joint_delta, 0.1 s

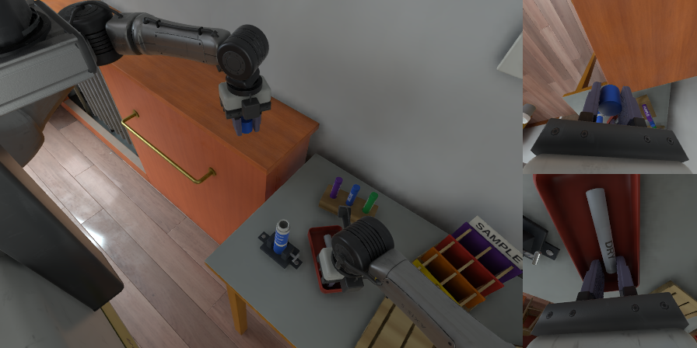R joints 78 44 -100 119 -108 75 -155, 430 -160 17, 4 6 -100, 79 -61 0, 23. L joints 89 43 -84 111 90 -94 133, 486 176 176, 1 0 -100, 91 -42 1, 29. Torso joints 349. Base. Camera 148 -204 650, 44 43 -79, 72 -70 2

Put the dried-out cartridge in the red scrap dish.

R503501502502503502500507 L500500500500500500500492 B500500500
